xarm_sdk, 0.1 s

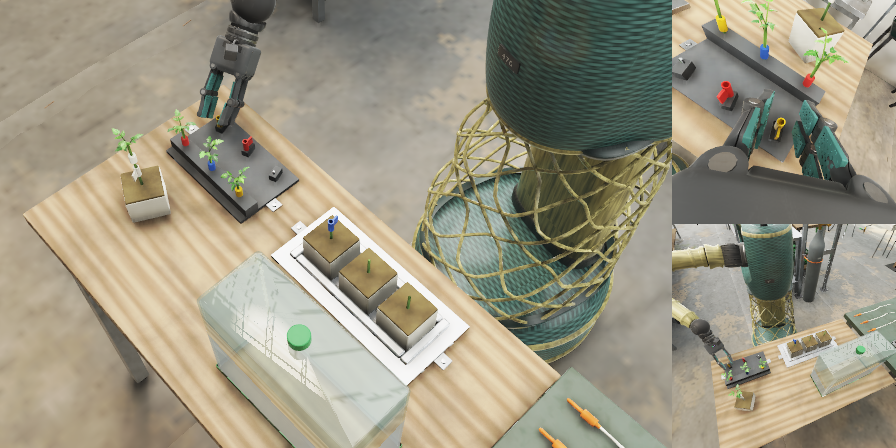R 680 -281 59, 62 42 -66, 57 -82 0, 36. Camera 973 753 1248, -26 -48 -84, -87 48 -1
arm.set_servo_cartesian([680.5, -281.4, 59.2, 179.9, -48.6, 34.5])
arm.set_gripper_position(276)

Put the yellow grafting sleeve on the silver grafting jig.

arm.set_servo_cartesian([682.8, -278.7, 55.8, 179.8, -48.6, 34.6])
